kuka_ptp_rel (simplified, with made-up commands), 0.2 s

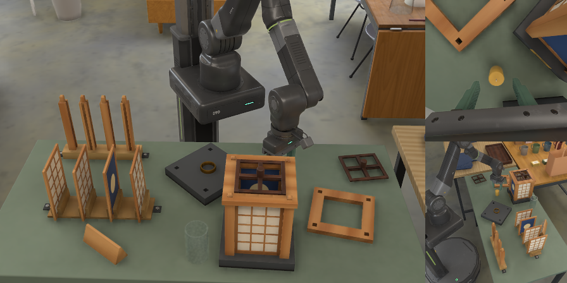R joints 1 48 84 0 49 -15, 584 -71 87, 0 0 -100, 26 -97 0, 61. Torso joints 479. Base. Camera 1502 -703 1013, -73 34 -60, 43 90 -2

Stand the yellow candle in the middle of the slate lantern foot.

PTP_REL {A1 0.01, A2 1.76, A3 0.62, A4 0.00, A5 -2.38, A6 -0.01}
